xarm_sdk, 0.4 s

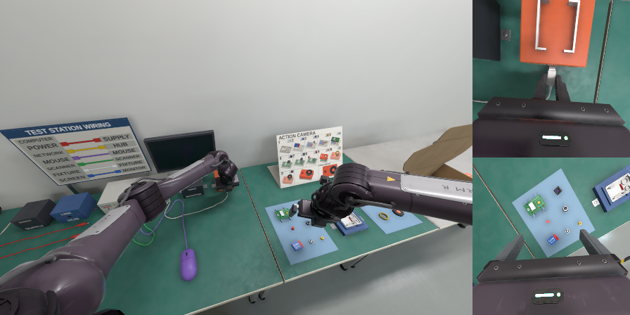R 497 -169 178, 34 0 -94, 0 -100 0, 110. L 658 188 51, 31 15 -94, 45 -89 0, 15. Base. Camera 141 18 708, 76 17 -63, 22 -98 0
right.set_servo_cartesian([496.9, -169.5, 178.3, 179.9, -20.1, 0.0])
right.set_gripper_position(850)
left.set_servo_cartesian([658.4, 187.8, 51.5, 179.8, -20.2, 27.0])
left.set_gripper_position(115)
base.move(0.0, 0.0, 0.0)

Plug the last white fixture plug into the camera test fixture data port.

right.set_servo_cartesian([496.1, -169.9, 178.6, 179.8, -20.1, 0.1])
left.set_servo_cartesian([673.5, 195.2, 53.0, 179.8, -20.3, 27.1])
left.set_gripper_position(0)
base.move(-0.3, -0.1, 0.0)
